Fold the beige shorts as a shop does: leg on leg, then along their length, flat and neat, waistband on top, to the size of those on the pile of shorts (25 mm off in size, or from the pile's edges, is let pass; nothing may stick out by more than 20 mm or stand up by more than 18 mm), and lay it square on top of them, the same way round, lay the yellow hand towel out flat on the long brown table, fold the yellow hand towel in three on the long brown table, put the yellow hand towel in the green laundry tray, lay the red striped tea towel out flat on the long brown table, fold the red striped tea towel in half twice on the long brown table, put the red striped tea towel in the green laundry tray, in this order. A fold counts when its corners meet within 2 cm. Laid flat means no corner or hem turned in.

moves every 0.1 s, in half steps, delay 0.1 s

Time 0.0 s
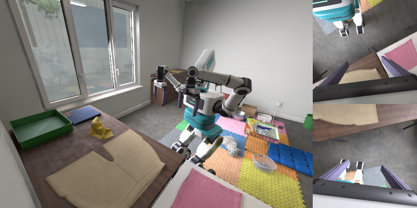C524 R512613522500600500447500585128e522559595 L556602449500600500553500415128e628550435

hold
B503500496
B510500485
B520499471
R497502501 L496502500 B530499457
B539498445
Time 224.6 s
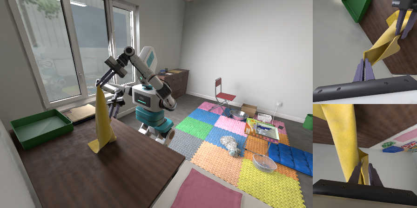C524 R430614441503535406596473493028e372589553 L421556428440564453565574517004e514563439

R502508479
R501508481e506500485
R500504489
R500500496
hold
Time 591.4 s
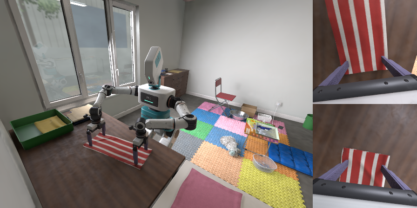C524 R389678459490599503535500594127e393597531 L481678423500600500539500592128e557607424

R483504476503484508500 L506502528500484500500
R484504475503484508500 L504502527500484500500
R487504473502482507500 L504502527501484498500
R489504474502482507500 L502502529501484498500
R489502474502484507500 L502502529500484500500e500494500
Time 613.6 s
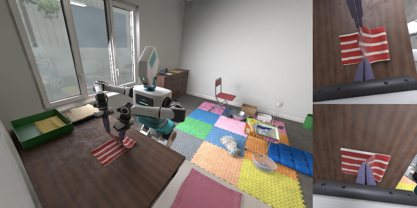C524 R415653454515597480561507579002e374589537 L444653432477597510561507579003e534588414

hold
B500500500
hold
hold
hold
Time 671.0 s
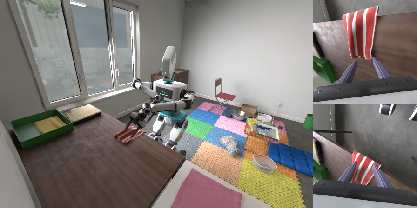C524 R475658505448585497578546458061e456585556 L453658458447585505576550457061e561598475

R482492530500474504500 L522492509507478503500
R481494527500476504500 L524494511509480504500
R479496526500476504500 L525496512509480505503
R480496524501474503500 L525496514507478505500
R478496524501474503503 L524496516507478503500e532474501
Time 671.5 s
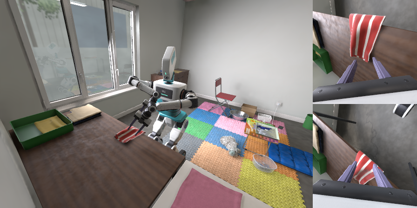C524 R470656513447583483584549478062e445581565 L460656461443582500580556477061e572594473

R477498521500474504500 L525496518507480503500
R478500517500474504500 L526498521507480503500
R478500517499474504500 L526500523509478505500
R478500517499474504500 L526502523509478505500
R480500514500474504500 L525502525507478503500
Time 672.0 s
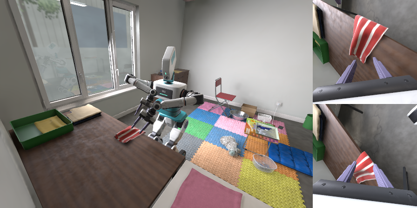C524 R464656519451581469586552500065e435579576 L467656466440580493580560498064e581588473

R481502510500474504500 L523504528507478503503
R481504510499474502500 L523504528507478503500
R481504510499474502500 L523504530507480503500e512482507
R483506506500474504500 L520506531507480503500e506484507
R485508505500474504503 L519508533509478505500e505490504
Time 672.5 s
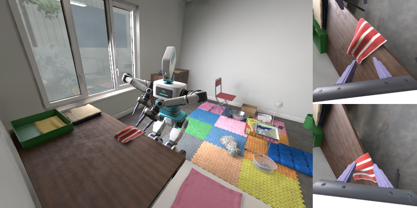C524 R459656522458580457581555521065e426581589 L473656474439578486576562519067e586583475

R486508503499474504500 L519508535509478505500
R486508503499474504500 L518508537507478503500
R487510501500474504500 L515510538507478503500
R489510500499474504500e484510547 L513512539507478503500
R491510501499474504500 L513512539507478503500
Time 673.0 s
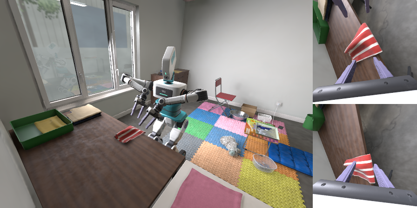C524 R455659523466578447571558541068e420585601 L478659484440577479567563538067e586582475

R493510502499474504500 L511512539509478505503
R496512499501474503500 L508512540509478505500
R497512497501474503500 L506512541507478503500
R496512499499474504500 L506512541507478503500e458502503
R498512499499474504500 L505512536507480505500e459502506
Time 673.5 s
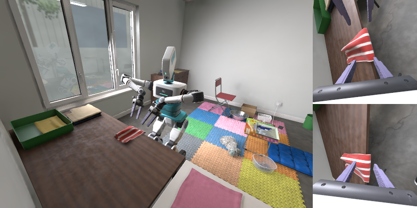C524 R453662522478577440556560557068e416588613 L481662495442576472555562556067e579584474

R500506500499484502500 L504508523503488503500
R500502500
L500500500
hold
hold
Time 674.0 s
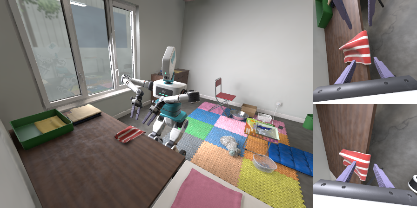C524 R453663522484576437548562562068e415591618 L482663500443576468548562562070e573584475

hold
R495518490500500500511 L497520492500500500510
R493536478500500500521 L491538484500500500520
R490544475 L488546480
R490542477500500500521e500518472 L490542481500500500526
R489538479e497516480 L489536483
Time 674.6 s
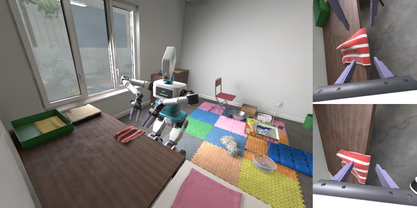C524 R452670519484576437548561563089e415594614 L480670497443576468548562562074e571589474

R488532480497500501506e498518484 L488532482499500502506
R488530482 L486530482
R487528484497500501492 L488528482497500501492
R487516484497500503500 L488516482497500501500
R489504485497500503483 L489504485497500503483
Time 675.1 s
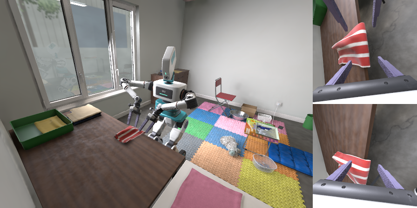C524 R448679513484575436548563562101e414599609 L477679492443575467547563562101e569596473

R489500485497500503500 L491500486497500503500
R490500487497500503487 L490500487497500503487
R496496494495500502500 L494496493496500505500
R500492500494500504486 L502494501494500504486
R502492505494500504500 L505492504494500504500e500496500
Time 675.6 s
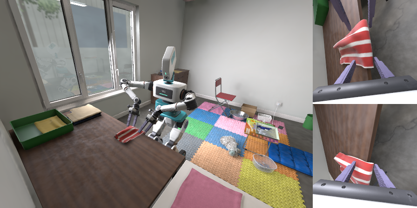C524 R446679510482573434546566559071e414601608 L474679489441572465546566560071e569598473

R504494506494500504491 L504494506494500504491
R504496506 L502494505
R505496504497500501491 L502496505497500501491
R503496503497500503500 L502496505497500503500
R502498505497500503490 L504498506497500503490
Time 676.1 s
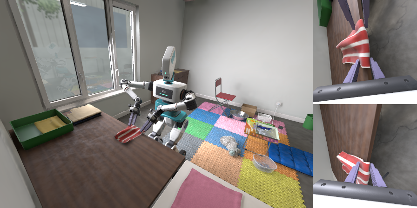C524 R447678511480569431544570556039e414603610 L475678490438569462544570557039e569598473

R505498504 L505498504
R505498504497500501500 L503498503499500502500
L501498503
R499500502
hold
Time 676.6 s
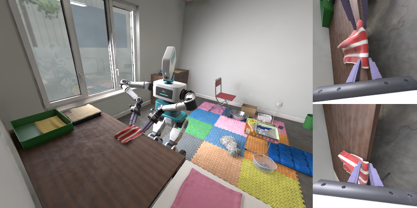C524 R448677512478567429543572555029e414604610 L476677491437567461542572555029e569599472

hold
R500500500500500500496 L502500501500500500496
R501500503
R501498503 L501500503498500499500
R501498503499500502496 L501500503498500499496
R504498501 L503500503
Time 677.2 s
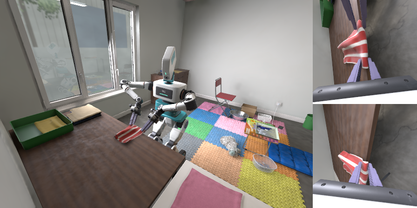C524 R448677513478567429542572555021e414604611 L476677492437567460542572555021e568599473

R504500501500500500496 L503498503499500502496
R501498503
R501498503500500500496 L501500503500500500496
R501498503 L501498503
R501500503499500502496 L501498503499500502496
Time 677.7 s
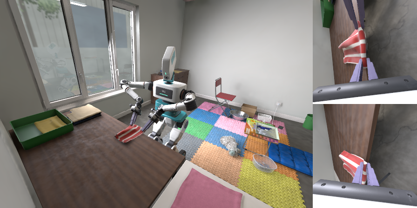C524 R448676513478566429542573554014e414604611 L477677492437566460542573555016e568599472

hold
R502500501500500500497 L502500501500500500496
hold
R500502500500500500497 L500500500500500500505
hold
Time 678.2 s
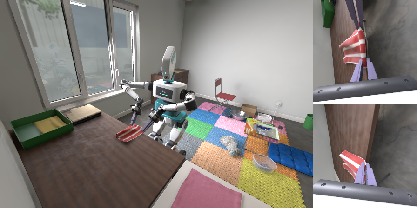C524 R448676514477566428541573554005e414604611 L477676493436566460541573554014e569599472

hold
R498494499503500497500e503484499 L499492497501500496500
R498484499507500494500e503470503 L498480495504500495500
R497478497507500494505 L497476497507500494500
R497474497506500496500 L497476497507500494500
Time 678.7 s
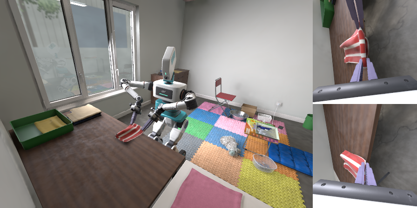C524 R448674513479568430543571556005e414601611 L476674492438568461543571556014e569597473

R497476497506500496500 L497476497506500496500
R497476497506500496500 L497476497506500496500e509472504
R497476497506500496500 L498476495506500496500e509470505
R497478497506500496500 L499478497506500496500
R499488497 L500488500505500498500
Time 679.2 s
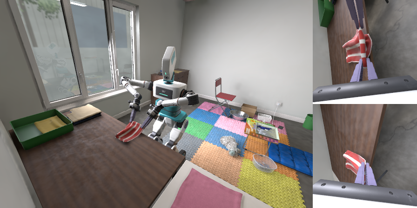C524 R447667512482573434546566560005e415594612 L476667491441573465546566560014e572589474

R501496498503500499500
hold
hold
L500500500
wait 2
R495480496504500495500 L496482494504500495500
R490462492509500493500 L492462486510500491500
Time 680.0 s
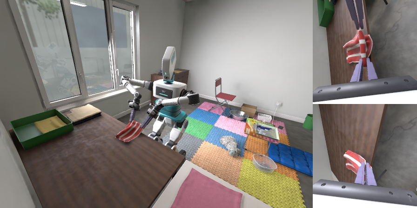C524 R447666512483574435547564561005e415592612 L476666491441574467546564561014e573588474

R489454489512500492500 L492452486513500490500
R489456489513500490500e513462499 L492454486513500490500
R489454489513500490500 L491454486512500492500
R491454490512500492500 L492454486512500492500
R491454490511500494500 L492456486509500493500e501478509
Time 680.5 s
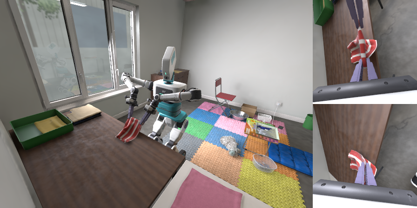C524 R445654509490582443552553567005e418583613 L473655487448582475552553567014e576580476

R489456489508500497500 L492456488507500494500
R489456489505500498500 L492454488504498495500
R491456490506500496500 L492456488504498495500
R491456490506500496500 L492456488505500498500
R490454487504500495500 L494454489505500498500
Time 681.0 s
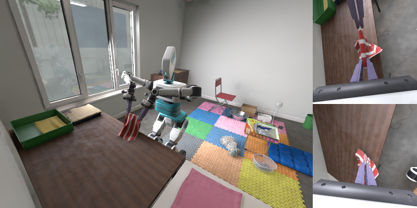C524 R442642506494586449554545571005e420579611 L471642484453586481554545571014e575576478

R492454488504500495500 L494454487504500495500
R491454490505500498500 L492454488504500495500
R489450489e514478486 L491450486
R490442487e514476491 L491442486
R489440489e515478489 L492440488
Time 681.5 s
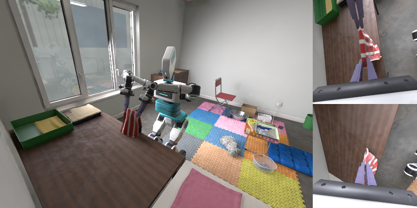C524 R440629503497588453555541573005e422575607 L469629481456588485556540573014e573573480

R489440489 L492440488
R490440487 L492440486
R489440489 L492440486
R492444493 L494444489497500501500
R494446493497502503500 L495446492495500502500e495476518
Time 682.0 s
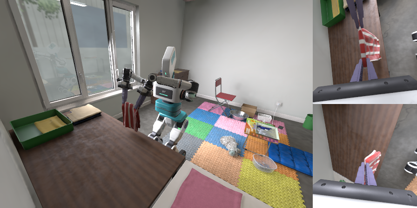C524 R437612500497588453555541573005e426570604 L466612478455588485556541572014e569569484

R496448494494502504500 L497446492494498504500
R495446496494500504500 L496446494494498504500
R493448495496500505500 L496448494494500504500
R494452493496500505500 L497452492
R497470497 L500470496497500503500
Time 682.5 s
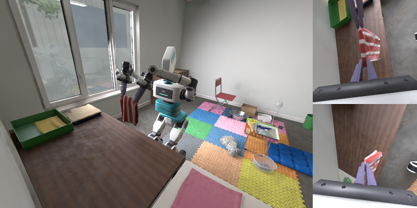C524 R436597498494586449554545571005e430565602 L465598476453586481554545571014e568564488

hold
L501500498
hold
hold
hold
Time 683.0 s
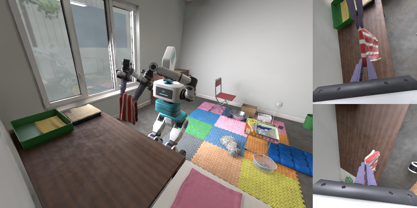C524 R436593498493585448554547570005e431564602 L464594476452585480554547570014e568562489

hold
hold
hold
hold
hold
